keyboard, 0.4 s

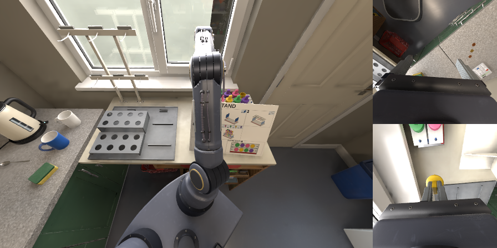R 76 428 658, 0 100 0, -1 0 -100, 11. L -591 368 -137, 0 100 0, -71 0 -70, 110. Base. Head -45 53. Camera 689, 0 80 61, 100 0 0

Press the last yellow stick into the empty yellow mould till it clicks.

R> d48 r11 w15 x11 L> w1
